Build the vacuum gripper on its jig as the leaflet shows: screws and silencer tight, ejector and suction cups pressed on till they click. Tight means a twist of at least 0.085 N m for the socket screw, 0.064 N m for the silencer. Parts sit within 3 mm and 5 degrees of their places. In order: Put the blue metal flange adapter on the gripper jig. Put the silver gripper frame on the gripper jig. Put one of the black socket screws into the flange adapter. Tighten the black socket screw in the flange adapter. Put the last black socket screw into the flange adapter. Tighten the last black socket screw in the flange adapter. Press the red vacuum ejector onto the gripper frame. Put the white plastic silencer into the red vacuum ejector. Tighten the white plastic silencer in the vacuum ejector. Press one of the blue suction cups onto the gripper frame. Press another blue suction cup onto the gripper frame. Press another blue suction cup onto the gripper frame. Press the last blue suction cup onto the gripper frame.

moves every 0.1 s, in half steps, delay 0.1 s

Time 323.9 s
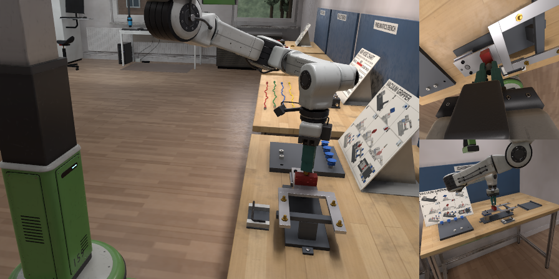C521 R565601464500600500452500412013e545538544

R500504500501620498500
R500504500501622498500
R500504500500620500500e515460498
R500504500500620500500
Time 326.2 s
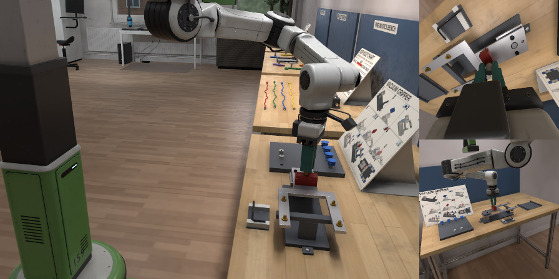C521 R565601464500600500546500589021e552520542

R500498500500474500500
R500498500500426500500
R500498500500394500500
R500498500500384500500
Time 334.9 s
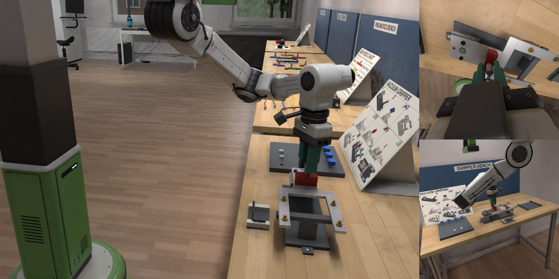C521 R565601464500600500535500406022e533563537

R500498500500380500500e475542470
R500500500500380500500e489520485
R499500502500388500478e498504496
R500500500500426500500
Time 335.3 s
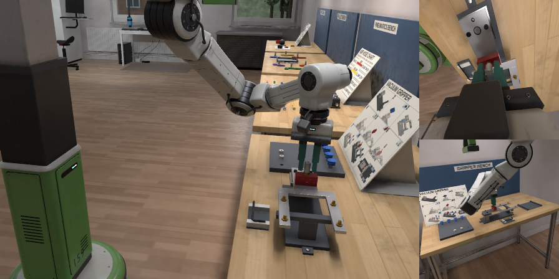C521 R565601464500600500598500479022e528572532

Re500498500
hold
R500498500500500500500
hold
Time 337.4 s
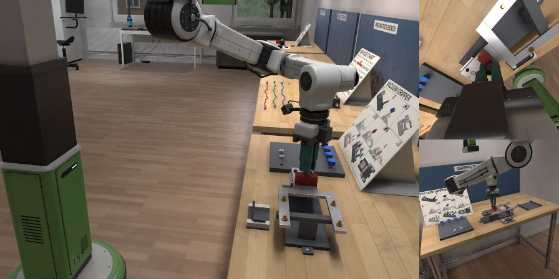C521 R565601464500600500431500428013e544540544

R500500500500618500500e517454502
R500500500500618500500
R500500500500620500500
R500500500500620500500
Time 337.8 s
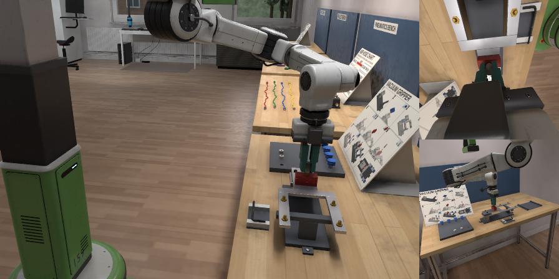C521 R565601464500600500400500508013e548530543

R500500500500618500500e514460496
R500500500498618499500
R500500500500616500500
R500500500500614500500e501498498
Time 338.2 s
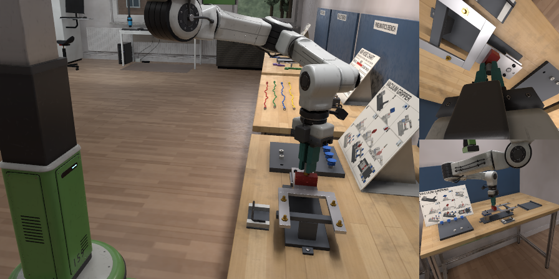C521 R565601464500600500452500588013e551523543

R500500500500616500500
R500500500500612500514
R500500500500574500508
R500500500500528500500
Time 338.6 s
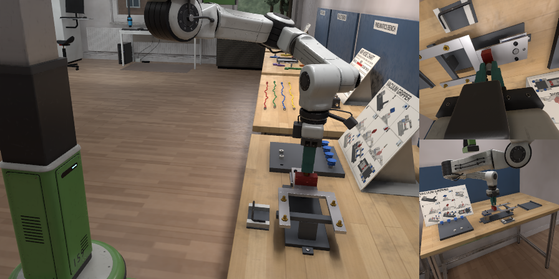C521 R565601464500600500534500594013e552520542

hold
R500500500500500500500
hold
R500498500500494500500
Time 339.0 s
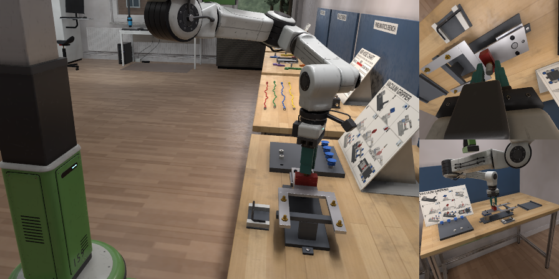C521 R565602464500600500546500589026e552519542

R500498500500456500500
R500500500500410500500
R500500500500386500500
R500498500500382500500
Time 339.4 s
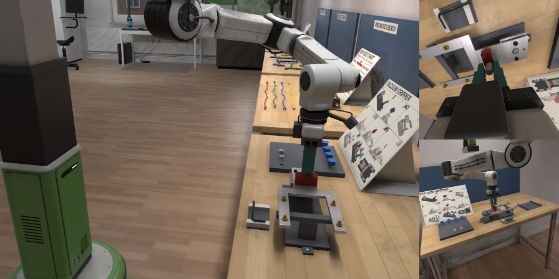C521 R565601464500600500515500599021e551522542

R497500500500382500500
R498500499500382500500e489534501
R500500500500382500500
R500500500500382500500
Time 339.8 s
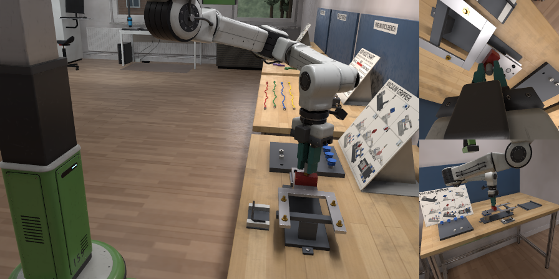C521 R565601464500600500433500574021e548530544

R500500500500382500500
R500500500500382500500e486540495
R500500500502382501500
R500500500502382501500
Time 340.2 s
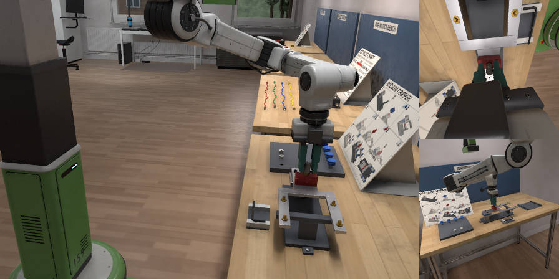C521 R565601464500600499400500496021e544539544

R500498500500380500500e483542493
R499498502500380500500
R499500502500382500500
R498500499500382500500
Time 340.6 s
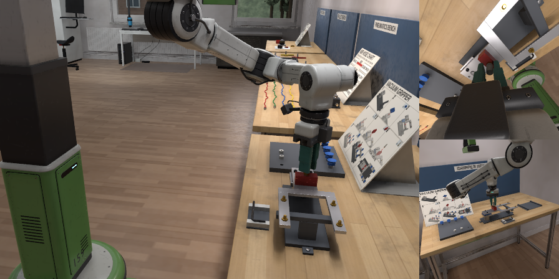C521 R565601464500600500440500420021e540549543

R498500499500382500500
R500500500500382500500e476550479
R500500500502382501500
R500500500502382501500
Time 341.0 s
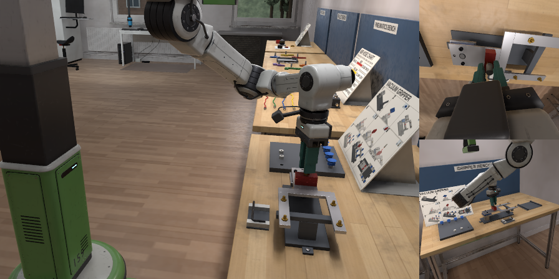C521 R565601464500600499524499403021e534561539

R498500499500382500500e474552469
R500500500501388498478e478542473
R500500500501426498500
R500500500500472500500
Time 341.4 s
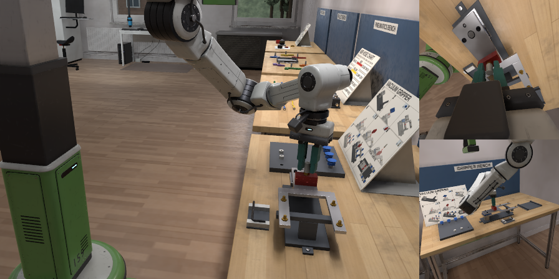C521 R565601464500600500585500447021e529572533

R500498500
R500498500500500500500
hold
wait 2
R500498500500550500500e515470519
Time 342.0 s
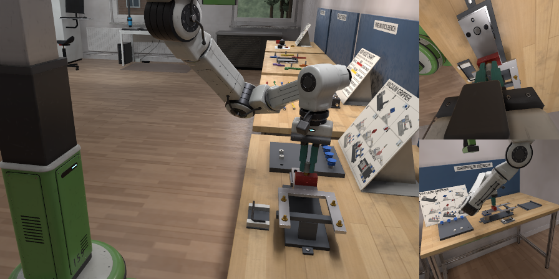C521 R565602464500600500594500467013e528573531

R500498500500598500500
R500498500500616500500
R500498500500618500500e532442530
R500498500500618500500
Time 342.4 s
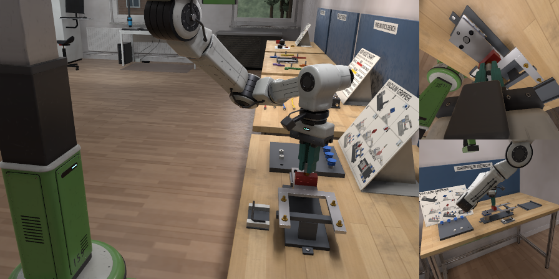C521 R565602464500600500562500421013e532565536

R500498500500618500500
R500500500500620500500e525446520
R500500500500620500500
R500498500500618500500
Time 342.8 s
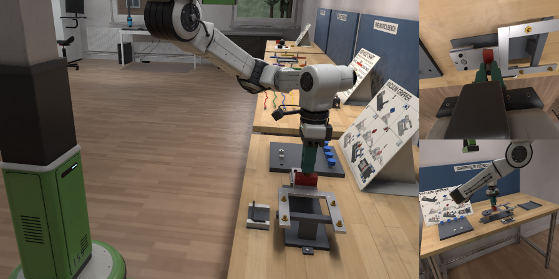C521 R565602464500600500478500402013e538553541

R500498500500618500500e524446513
R500498500498618499500
R500498500498618499500
R500498500501618498500
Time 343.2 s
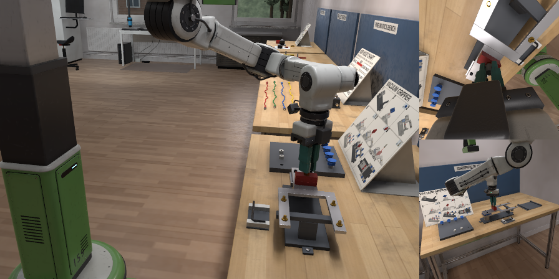C521 R565602464500600500411500455013e543542543

R500498500501618498500e521450500
R500500500500618500500
R500498500500620500500
R500498500500620500500
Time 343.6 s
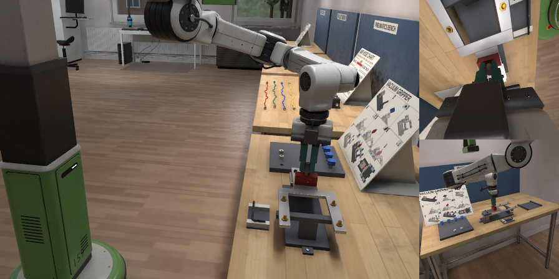C521 R565602464500600500408500540014e547533544

R500498500500620500500e513460501
R500500500498620499500
R500500500500620500500
R500500500500618500500
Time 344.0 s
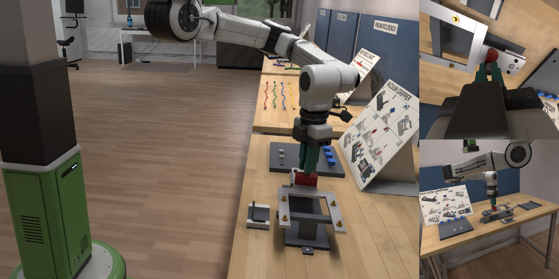C521 R565602464500600500462500592014e550525543

R500500500500610500514
R500498500500572500507e501496498
hold
R499498502500506500500
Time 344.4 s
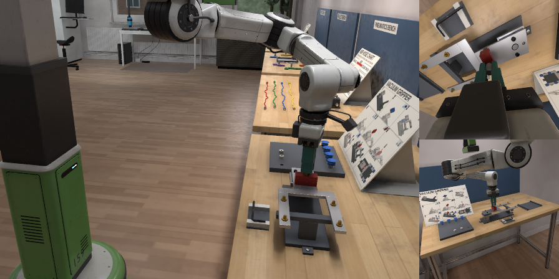C521 R565602464500600500544500590014e551521542

hold
R500500500
hold
hold
R498488499
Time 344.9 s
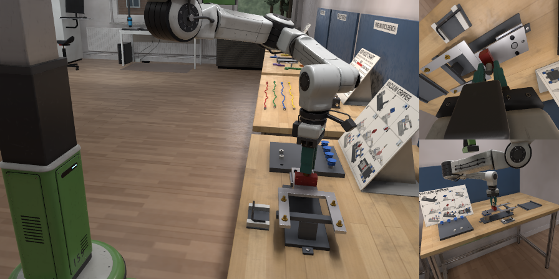C521 R565602464500600500546500589021e551521542

R500476500e495504506
R500462503e488510514
R503456508500496500527
R517464529500472500500
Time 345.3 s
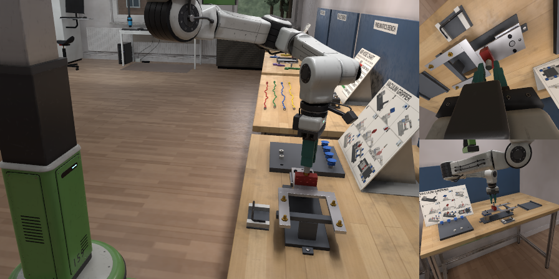C521 R565597464500600500546500589021e550522544

R532478552500442500500
R541494568500416500500
R546508575500398500500
R549516578500388500500e457516537
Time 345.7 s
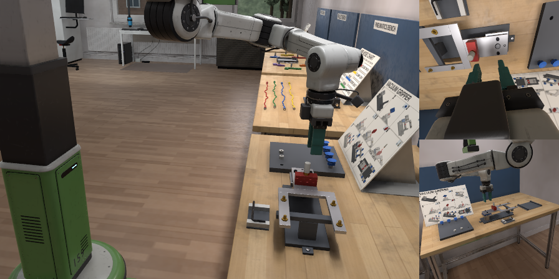C521 R573592476500600500499500600044e544521551

R548520579500386500500
R548524579500388500500
R548526576500388500500
R546528575500388500500e473526513
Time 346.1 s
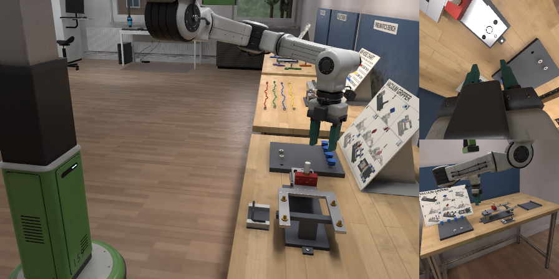C521 R583597492500600500424500566048e535526557

R546530575501388498500e476526509
R545532576501388498500e480528504
R545536574500388500500e487530499
R541536568500388500500e490530496
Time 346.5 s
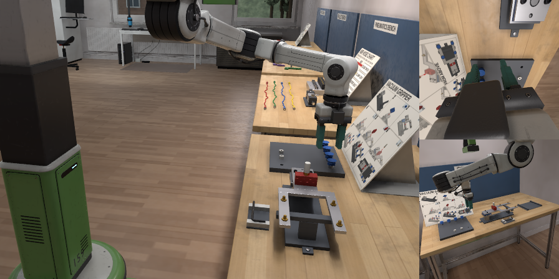C521 R592603507500600500400500498048e530533559

R536534559500388500500e497530492
R530530548501388498500
R524528537501390498500
R514522523500408500500
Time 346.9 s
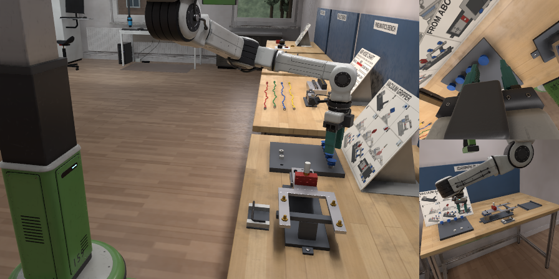C521 R601611520500600500443500418048e528539558

R505518512500430500500e498518493
R502510504501462498500e503504497
R502502501500488500500
R500498500500498500500
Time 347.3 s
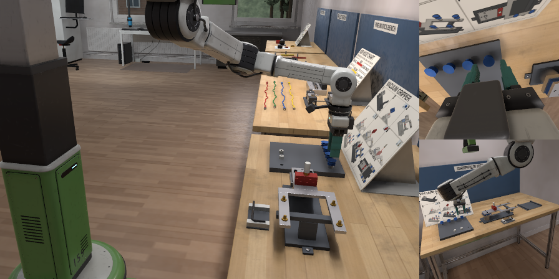C521 R603614523500600500483500401048e528544556

hold
hold
R499518502
R499536502
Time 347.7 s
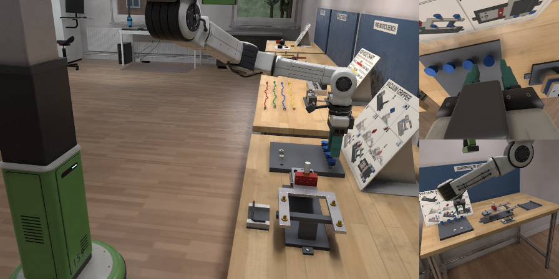C521 R603614523500600500483500401048e528543556

R498542499
R500536500
R500528500
R500516500500500500460
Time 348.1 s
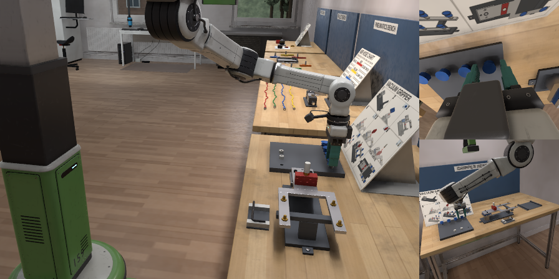C521 R602622523500600500483500401048e527548554

R500506500500500500460
R500502500500500500460
R500500500500500500460
R500498500500500500465
